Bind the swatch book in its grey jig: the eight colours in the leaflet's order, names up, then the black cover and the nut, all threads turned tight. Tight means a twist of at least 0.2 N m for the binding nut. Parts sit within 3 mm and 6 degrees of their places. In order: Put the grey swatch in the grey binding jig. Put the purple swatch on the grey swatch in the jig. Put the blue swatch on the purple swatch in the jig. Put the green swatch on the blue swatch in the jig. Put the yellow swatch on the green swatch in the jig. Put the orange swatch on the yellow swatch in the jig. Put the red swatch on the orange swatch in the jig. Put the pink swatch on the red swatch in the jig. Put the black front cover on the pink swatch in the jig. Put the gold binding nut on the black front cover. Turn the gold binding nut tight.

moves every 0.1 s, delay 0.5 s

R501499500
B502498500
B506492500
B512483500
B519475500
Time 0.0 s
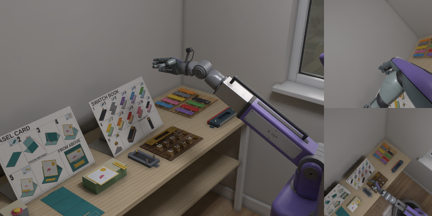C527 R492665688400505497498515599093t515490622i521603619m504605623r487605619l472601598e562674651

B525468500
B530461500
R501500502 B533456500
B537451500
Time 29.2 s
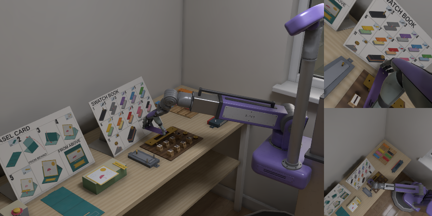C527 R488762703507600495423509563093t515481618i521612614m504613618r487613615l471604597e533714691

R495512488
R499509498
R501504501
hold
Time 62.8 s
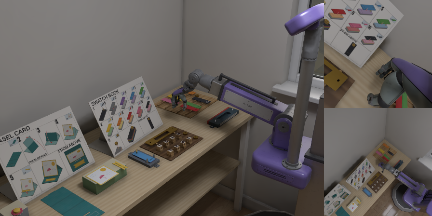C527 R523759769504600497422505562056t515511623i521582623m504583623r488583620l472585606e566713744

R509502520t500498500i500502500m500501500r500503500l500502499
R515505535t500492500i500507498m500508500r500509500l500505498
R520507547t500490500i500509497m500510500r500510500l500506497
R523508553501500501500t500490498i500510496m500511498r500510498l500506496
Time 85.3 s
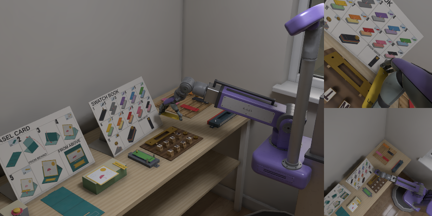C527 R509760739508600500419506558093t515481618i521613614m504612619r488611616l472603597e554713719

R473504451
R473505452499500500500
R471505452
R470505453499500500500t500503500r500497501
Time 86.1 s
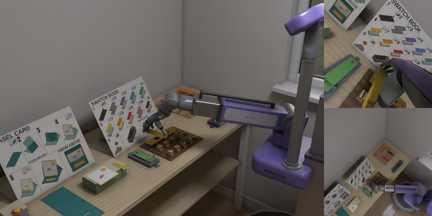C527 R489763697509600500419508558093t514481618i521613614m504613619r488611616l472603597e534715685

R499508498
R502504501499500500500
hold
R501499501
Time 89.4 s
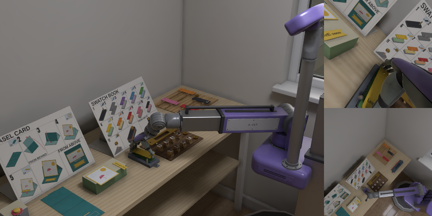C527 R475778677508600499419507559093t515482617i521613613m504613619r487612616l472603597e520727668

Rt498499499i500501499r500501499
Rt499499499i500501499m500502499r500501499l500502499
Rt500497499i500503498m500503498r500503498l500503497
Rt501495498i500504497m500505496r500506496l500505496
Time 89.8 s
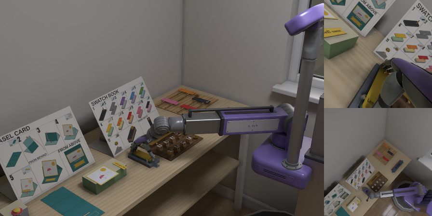C527 R475781677501600499419501559093t515482617i521613614m504613619r488613615l472603597e524731668

Ri500503498l501505496
Ri500501500l500505495
Rt501499500i500499501l500505495
hold
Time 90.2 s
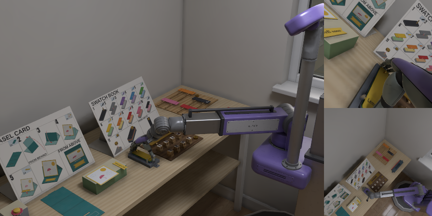C527 R475781677501600499419501559093t514480616i521615612m504615618r488614614l471604597e524731668

Rm500499500
hold
hold
R500490500
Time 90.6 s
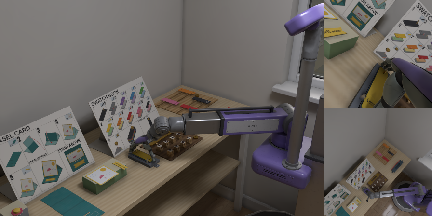C527 R475781677501600499419501559093t515476615i521619610m504620614r488620611l472610592e524731668

R501479502
R506467510
R513462520
R521470534
R526483545
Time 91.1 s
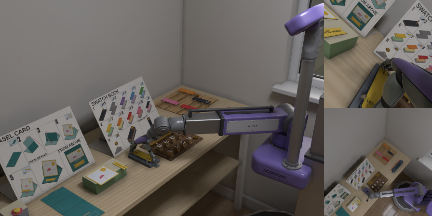C527 R475781677501600499419501559093t515475615i521618610m504619614r488620611l471614588e524731668

R529492550500499500500
R530494551
R529495552
R528495553
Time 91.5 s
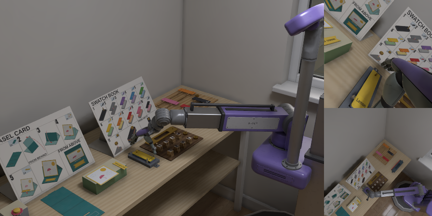C527 R476771679501600499419501559093t515475615i521618610m504619614r488620611l471614588e526721671

R527495553501499499500
R527495553
R526495553501499500500
R526496554501499500500
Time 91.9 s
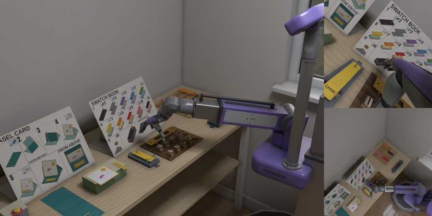C527 R488764699501600499419501558093t515475615i521618610m504619614r488620611l471614588e538718688

R525496554501499499500
R524496555501499499500
R522497554
R522498555501499500500
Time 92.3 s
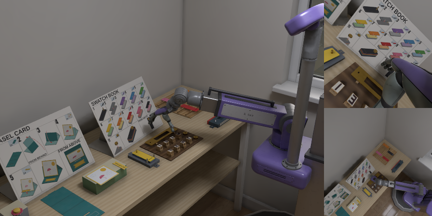C527 R499763721502600499418502557093t515475615i521618610m504619614r488620611l471614588e548717705

R521498555501499500500
R521498556501498499500
R520498556
R519499556501499500500
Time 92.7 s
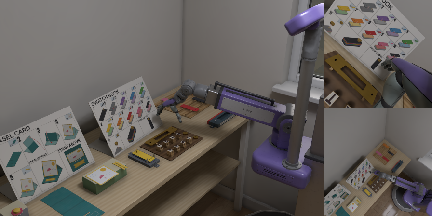C527 R509761743502600500417502556093t515475615i521618610m504619614r488620611l471614588e557716723

R518500556501499500500
R518500557
R517500557501499499500
R516500557
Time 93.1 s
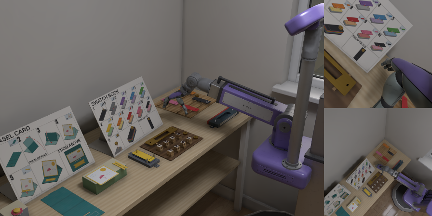C527 R518761765502600500416502554093t515475615i521618610m504619614r488620611l471614588e564715741

R514501557501499500500
R513502556501498500500
R513502558
R512502558502499500500
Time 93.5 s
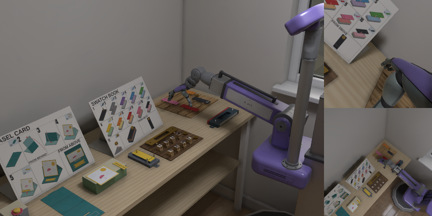C527 R526761788503600501415502552093t515475615i521618610m504619614r488620611l471614588e569715760

R511502558
R509503557501499500500
R508504558501499499500
R507504557
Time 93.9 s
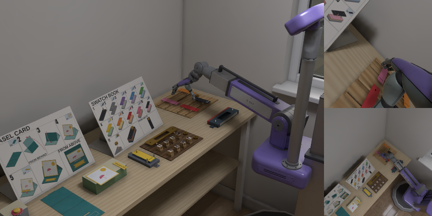C527 R532762811503600501414502550093t515475615i521618610m504619614r488620611l471614588e572715781

R507504558
R506504557
R505507557501499500500
R504512553
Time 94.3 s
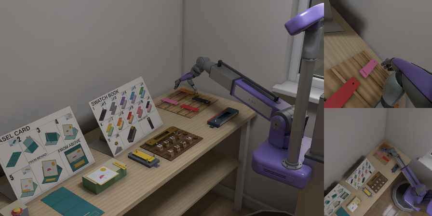C527 R536763835504600502413502549093t515475615i521618610m504619614r488620611l471614588e575716803

R503521539
R501527522
R501524509
R501516502
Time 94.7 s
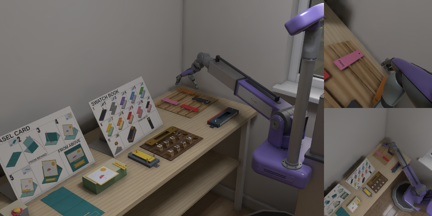C527 R539765859504600502413503548093t515475615i521618610m504619614r488620611l471614588e575717826

R501507499
hold
hold
hold
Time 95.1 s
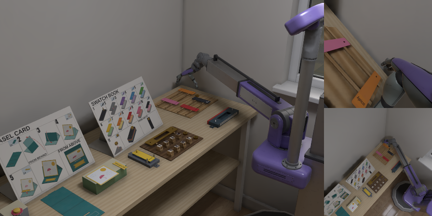C527 R540773876505600503412503547093t515475615i521618610m504619614r488620611l471614588e575724842

hold
hold
R501498498
hold
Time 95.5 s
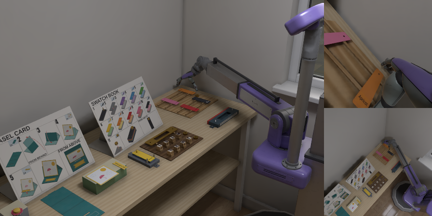C527 R540778876505600503412503548093t515475615i521618610m504619614r488620611l471614588e575728842

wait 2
R500504498
R500509497
R500512498
R501512499
R501508499
hold
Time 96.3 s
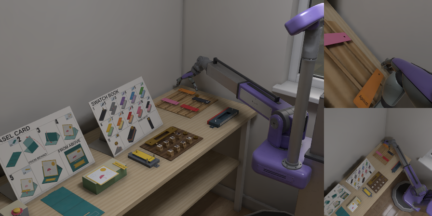C527 R540778876505600503412502548093t515475615i521618610m504619614r488620611l471614588e576728842

hold
Rt500502501i500497502m500500501r500497502l500502499
Rt500506502i500494504m500496503r500494504l500499501
Ri500494504r500494504l500498502
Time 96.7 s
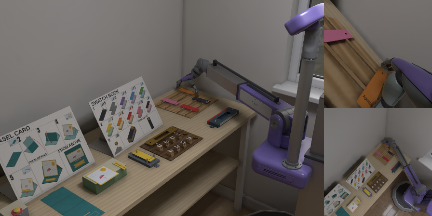C527 R540782875505600503412503548093t515475615i521618610m504619614r488620611l471614588e575732841

Ri500494503m500495503r500494504l500497503
Rt500498499i500499500m500496503r500494503l500497503
Rm500496503r500494503l500496503
Rm500496503r500495503l500495504
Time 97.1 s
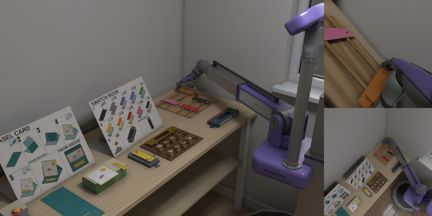C527 R540783875505600503412502548093t515476616i521616612m504619614r488618612l471615588e575733841

Rm500495503l500495503
Rm500494503r500501499l500495504
Ri500501500m500492503l500495503
Rt500503501i500499500m500496500r500498501l500497502
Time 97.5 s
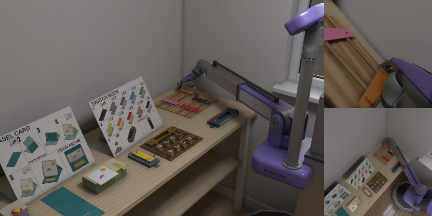C527 R540783875504600503412502548093t515478616i521613613m504613618r488611616l471612591e575733841

Rt500506503i500498501m500495501r500499500
hold
Ri500497502m500493502r500497501l500499501
Ri500496502r500499500
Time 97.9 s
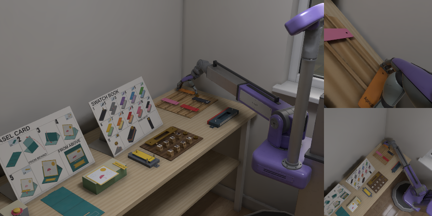C527 R540783875504600504412502548093t515477615i521613613m504612621r488609618l471605596e575733841

Rt499503500m500494502
hold
hold
R501491500t498501500r501500500
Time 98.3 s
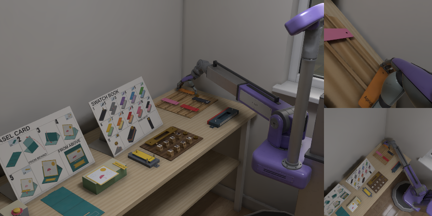C527 R540783875504600504412502548093t515480617i521614613m504612620r487610617l471602598e576733841

R500480499
R500463496
R500453489
R500459473m500493501r500498501
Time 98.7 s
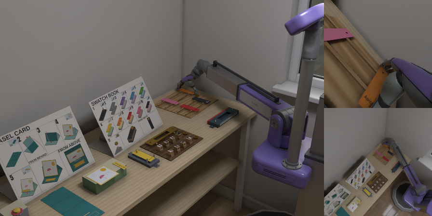C527 R540783875504600504412502548093t516481617i521614613m504612620r487610616l471602598e576733841

R498474456
R497486445
R497491441
R496493441
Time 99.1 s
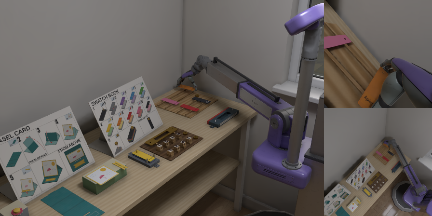C527 R540773874504600503412502548093t515481617i521613613m504611621r488611616l471601598e575726841

R495494442499501499500
R493494442
R493495442m501494502r499498501
R492495443
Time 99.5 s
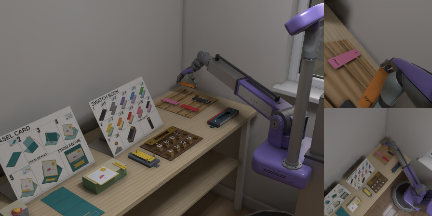C527 R539763857504600504412502548093t515480617i521613613m504611620r488610617l471601598e575716826

R491496443499500500500
R490496443498500499500
R489497443r500497501
R488497444
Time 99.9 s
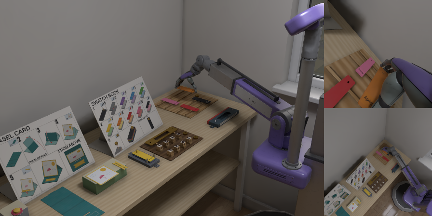C527 R536761833505600503413503549093t515480617i521613613m504611620r488610617l471601598e574714803

R487498444499501500500
R486498444
R485498444499500499500
R484498444499500499500
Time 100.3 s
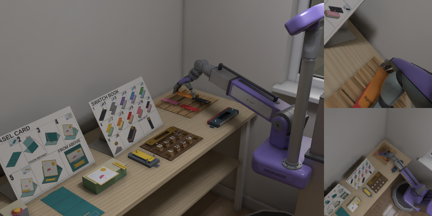C527 R531760809506600503413504549093t515480617i521613613m504611621r487610617l471601598e572713782

R483499444
R483500445r501499501
R482500446498500500500
R481500446498501499500r501497501
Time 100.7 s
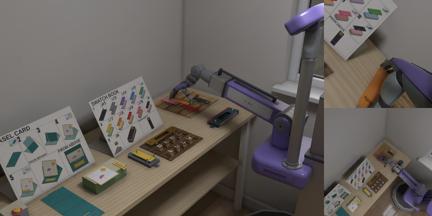C527 R526759787506600502413505550093t516480617i521613613m504611621r487609617l471601598e568713762

R480501446r500495502
R480501446
R479501447499500500500
R478502448
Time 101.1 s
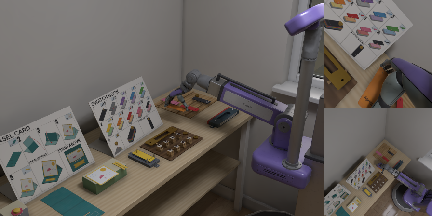C527 R519759767507600502414505550093t516480617i521613613m504611621r487610617l471601598e563713743

R477502448
R476503447499500500500
R476503448
R475503449498500500500
